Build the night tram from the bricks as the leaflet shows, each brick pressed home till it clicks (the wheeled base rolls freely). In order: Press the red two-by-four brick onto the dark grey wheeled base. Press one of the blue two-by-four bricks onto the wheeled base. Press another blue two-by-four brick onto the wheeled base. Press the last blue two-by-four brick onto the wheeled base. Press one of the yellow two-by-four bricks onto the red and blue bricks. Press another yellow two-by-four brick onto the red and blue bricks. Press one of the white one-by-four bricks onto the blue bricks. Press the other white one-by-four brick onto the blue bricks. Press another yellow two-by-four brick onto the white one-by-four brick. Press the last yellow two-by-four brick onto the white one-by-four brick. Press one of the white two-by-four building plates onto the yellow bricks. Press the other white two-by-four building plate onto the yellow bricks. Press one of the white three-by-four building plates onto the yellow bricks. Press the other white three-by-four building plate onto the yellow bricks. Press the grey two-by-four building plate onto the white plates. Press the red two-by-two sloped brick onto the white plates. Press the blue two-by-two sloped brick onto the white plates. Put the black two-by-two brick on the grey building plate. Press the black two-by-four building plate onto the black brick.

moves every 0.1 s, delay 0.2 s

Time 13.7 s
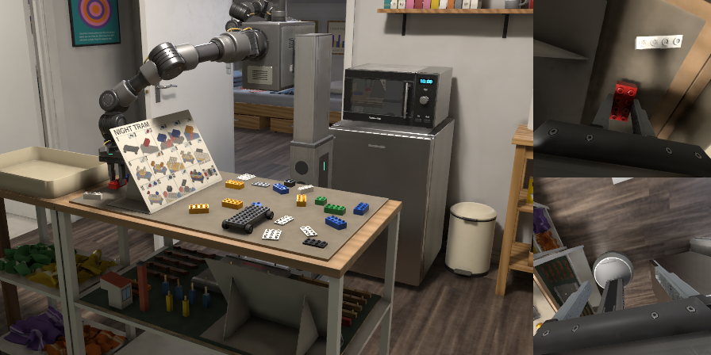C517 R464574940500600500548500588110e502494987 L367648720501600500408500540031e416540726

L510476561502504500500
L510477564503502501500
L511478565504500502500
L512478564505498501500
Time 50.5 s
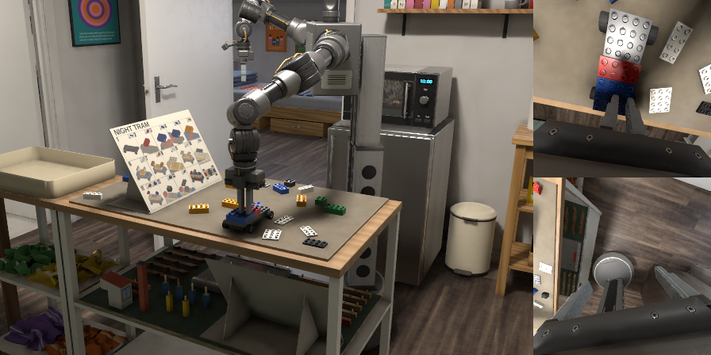C517 R477574869500600500498500600110e486495928 L484643628500600500588500453014e526545664

hold
hold
hold
L500501500
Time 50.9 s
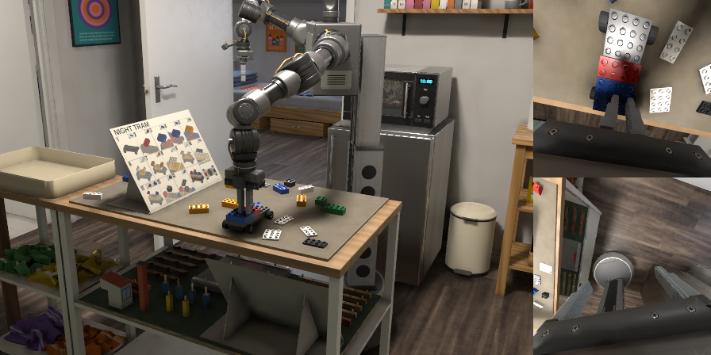C517 R477574869500600500498500600110e486494928 L484643628500600500588500453014e526545664

L500497500
L499492500500501500500
L496484502500504501500
L492477504500508502500
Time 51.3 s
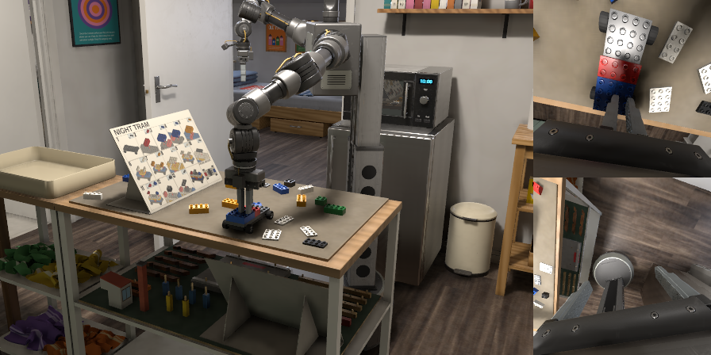C517 R476574869500600500498500600110e486494928 L484641628500600500588500453014e527544664

L483470508499515503500e504481497
L473466511498523506500
L465463515497528508500
L462461516497530510500
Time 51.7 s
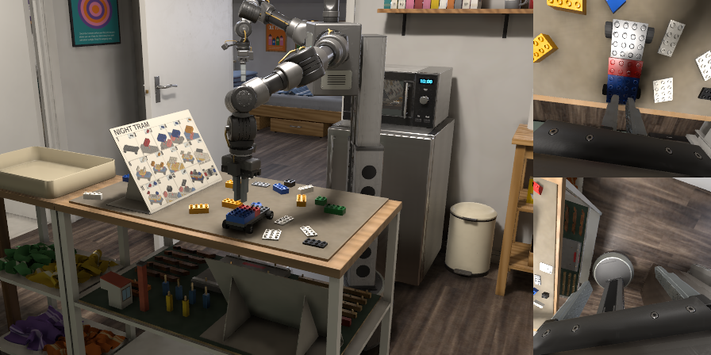C517 R477574869500600500498500600110e486494928 L479632631496600499580503440014e529539663

L459459518496530511500
L459458518496528512500
L460456519496525513500
L461455520496522513500
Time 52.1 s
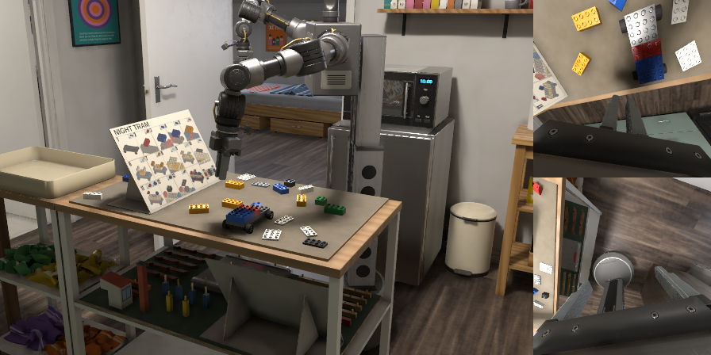C517 R476574869500600500498500600110e486494928 L464616637482598499548508413014e531533662

L463454520496519513500
L464453520496517513500e500486501
L467455518496514512500
L471458517496512511500
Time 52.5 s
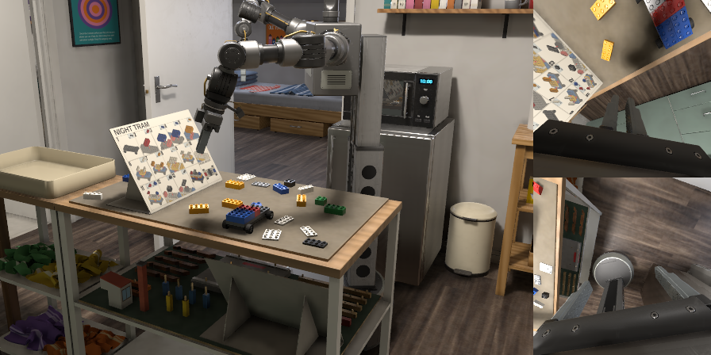C517 R476574869500600500498500600110e486494928 L449598645464593502518509402014e531528662

L477465514497509509500
L482472512498507507500
L487481508499504505500
L492489505499502503500
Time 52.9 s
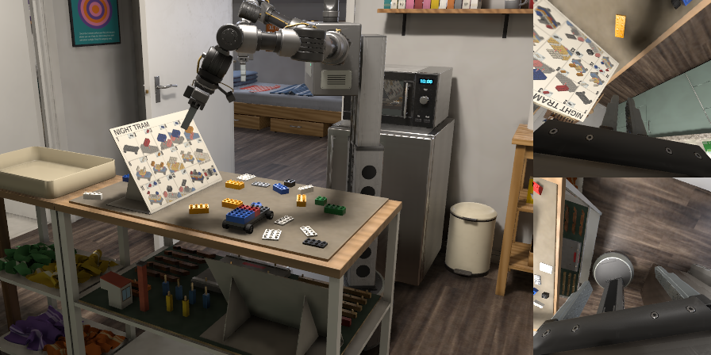C517 R476574869500600500498500600110e486494928 L438582652452588504502505400014e531523662

L496495502
L499498501500501501500
hold
L501500500500500500500
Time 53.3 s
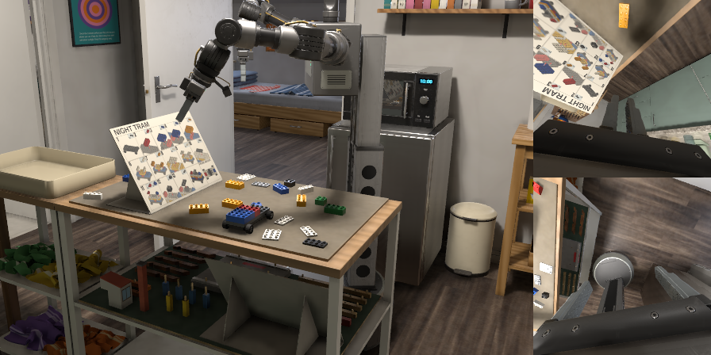C517 R476574869500600500498500600110e486494928 L435578654449586504498504400014e530522662

hold
L500500500 B500500497
B500500487
B500500473
R500500502 L499499502 B500500459
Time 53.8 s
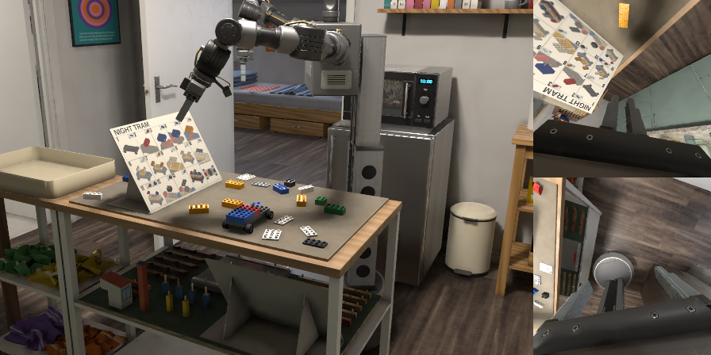C517 R477574869500600500499500600110e486494928 L434578654449586505498504400014e530522662

L498499503 B500500448
L498499504 B500500438
R501500502 B500500431
R501500501 B500500426
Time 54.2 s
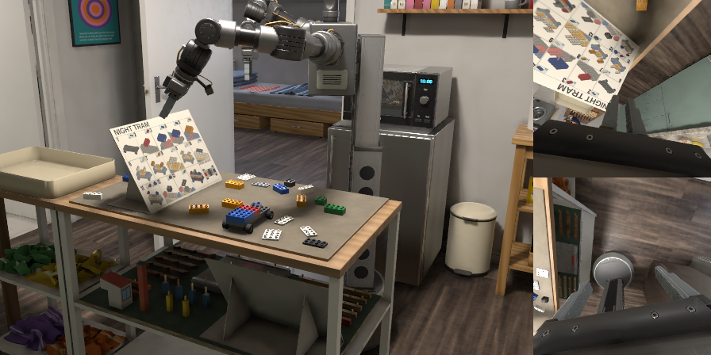C517 R483574880500600500510500600110e499494938 L417578671449586510487504401014e513522669

B500500425
B500500426
B500500430
B500500438
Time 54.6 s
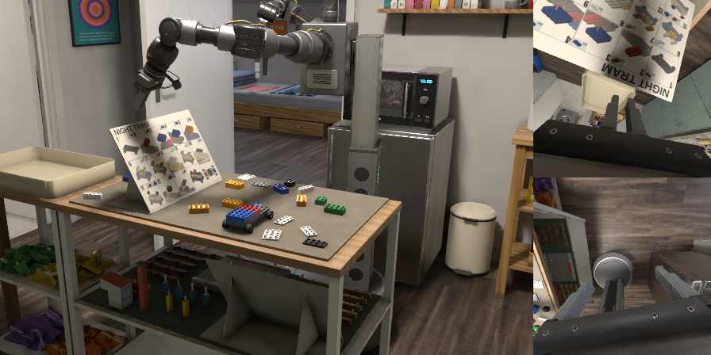C517 R499574899500600500531500595110e527494952 L389578709453586521466504406014e483522686

B500500446
B500500458
L500500498 B500500471
R499500498 L500500497 B500500485
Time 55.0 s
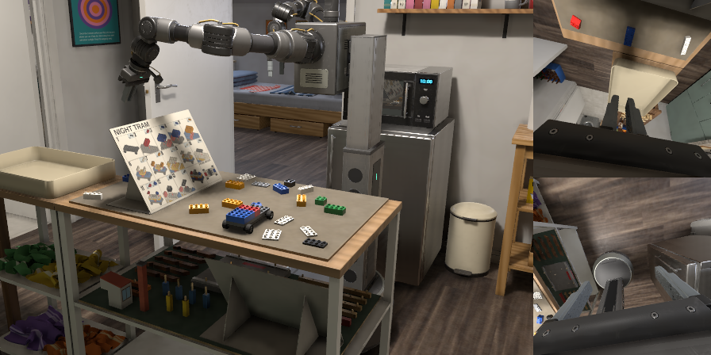C517 R516574913500600500548500587110e554494959 L372578748458586529449504414014e459522707

L501500496 B505500496
B518500504
R498500500 B533500507
B545500508
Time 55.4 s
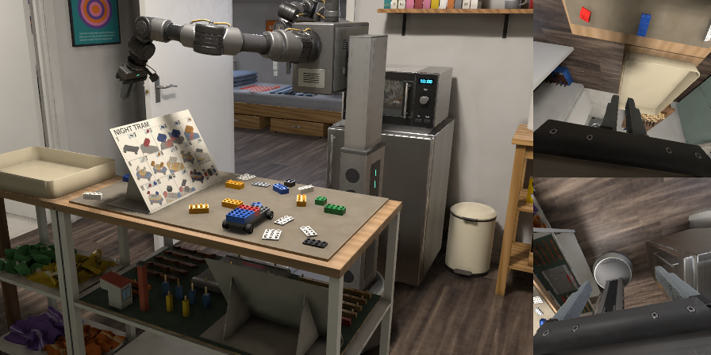C517 R521574916500600500553500585110e561495961 L369577759459586532444504417014e453522714

B551500509
B550500509
B540500508
B526500506
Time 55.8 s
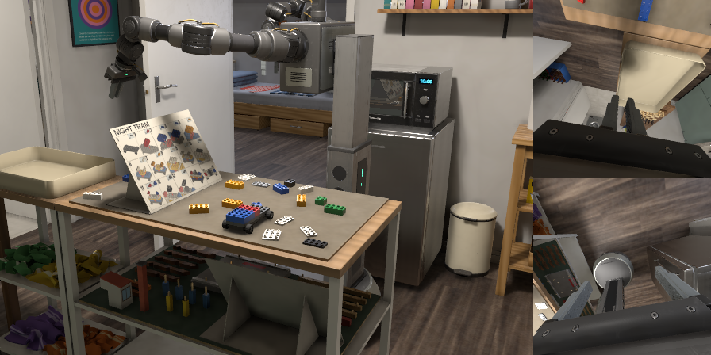C517 R504574924500600500552500586110e544494970 L355578764459586531446504416014e441522721

hold
L506496497
hold
hold
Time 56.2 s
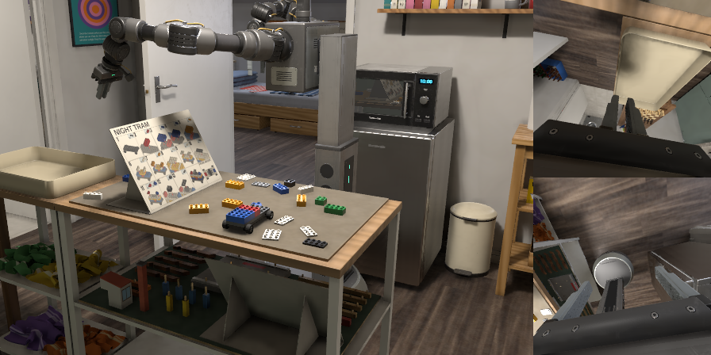C517 R491574929500600500550500587110e531495975 L345578766459586530447504415014e432522724

hold
hold
hold
hold
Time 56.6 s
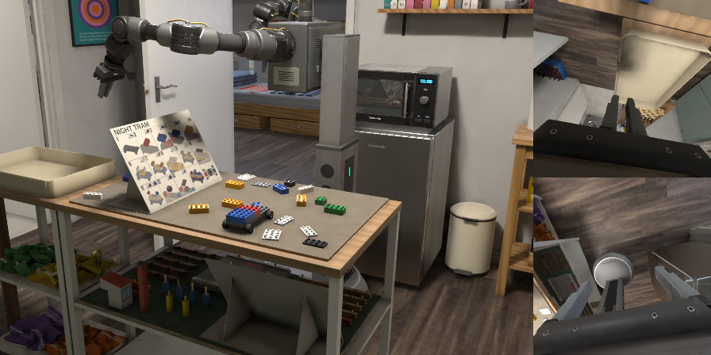C517 R492574929500600500550500587110e531494975 L346578766458586530447504415014e432522724

hold
hold
hold
L501504499499500499533
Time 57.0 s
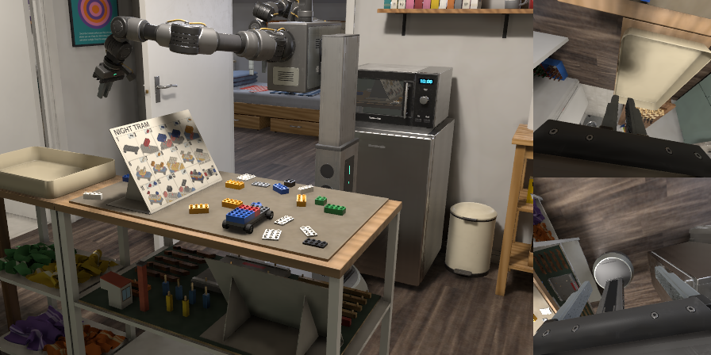C517 R493574929500600500550500587110e531494975 L346577766458586530447504415014e432522725

L503509498498500498500
L507517496497500496500
L510526494496501494500
L514536491494501491500
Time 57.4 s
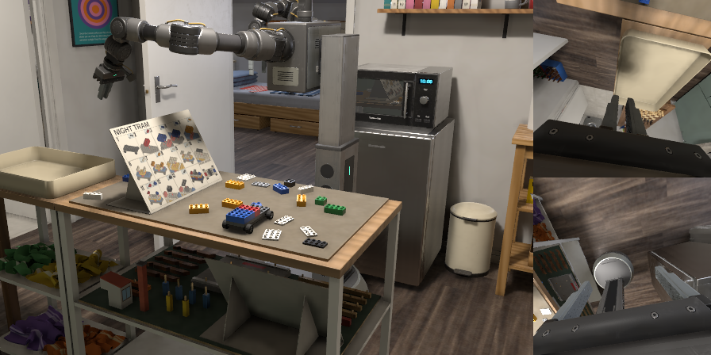C517 R492574929500600500550500587110e531494975 L346579766459587529447504415014e432522725

L517545489492501489500
L521551487490500488500
L524555486489500487500
L525557485490500487500
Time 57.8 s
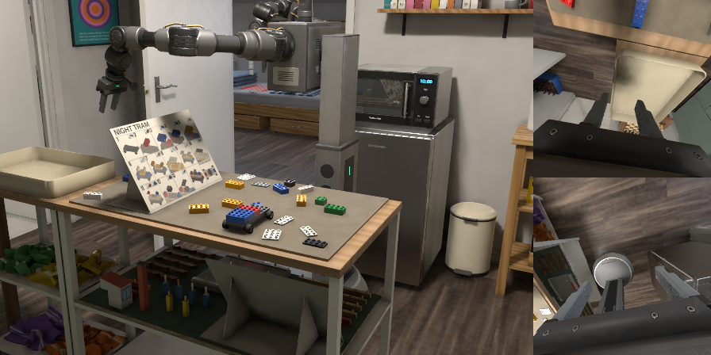C517 R492574929500600500550500587110e531494975 L352593762470593522447503416047e430525727

L526557484491499487500e489514513
L526556484492498489500e491515513
Re500500501 L525555485493498490500e492519512
L522553486495498492500
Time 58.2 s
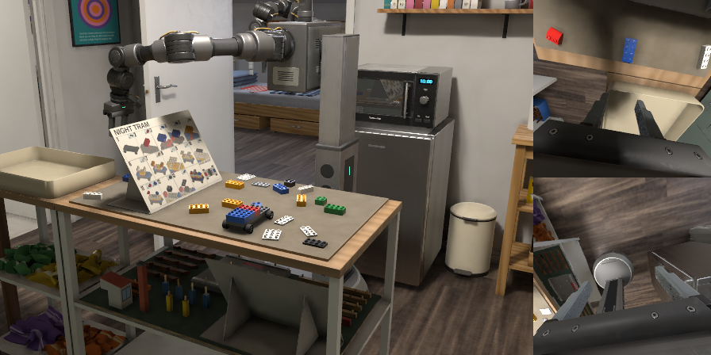C517 R492574929500600500550500587110e531494975 L363619755489599507448500415047e425532733

L519549489497498494500
L513539492498498497500
L509533495499498498500
L503522498
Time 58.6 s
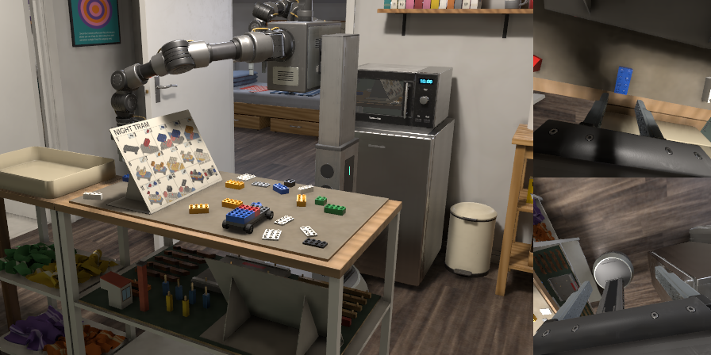C517 R492574929500600500550500587110e531494975 L370637751498600501450500414047e424539736

L501514500
L500506501
hold
hold
